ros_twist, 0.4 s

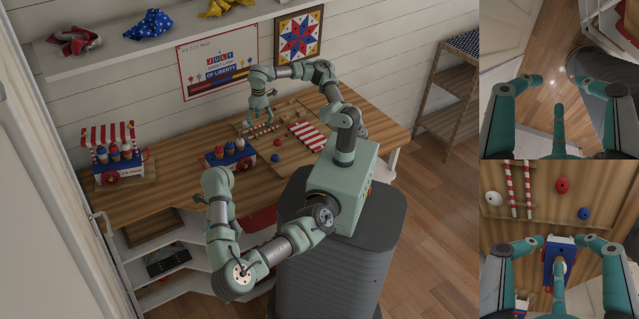R 477 -331 195, 0 1 -100, -53 85 0, 55, tips 0 -36 146, 31 18 146, -31 17 146. L 304 337 278, 0 0 -100, 42 -91 0, 60, tips 0 38 147, 33 -18 146, -33 -19 147. Base. Camera -162 1065 1395, 35 -64 -68, -90 -44 -4

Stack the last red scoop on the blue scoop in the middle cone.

right_twist: {linear: {x: -0.084, y: -0.138, z: -0.170}, angular: {x: -0.02, y: 0.00, z: 0.16}}
right_gripper: {position: 0.056}
right_thumb: {thumb_x: 0.000, thumb_y: 0.000, thumb_z: 0.000}
right_index: {index_x: 0.000, index_y: 0.000, index_z: 0.000}
right_middle: {middle_x: 0.000, middle_y: 0.000, middle_z: 0.000}
left_twist: {linear: {x: 0.000, y: -0.001, z: 0.000}, angular: {x: 0.00, y: 0.00, z: 0.00}}
left_gripper: {position: 0.060}
left_thumb: {thumb_x: 0.000, thumb_y: 0.000, thumb_z: 0.000}
left_index: {index_x: 0.000, index_y: 0.000, index_z: 0.000}
left_middle: {middle_x: 0.000, middle_y: 0.000, middle_z: 0.000}
cmd_vel: {linear: {x: 0.000, y: 0.000}, angular: {z: 0.000}}
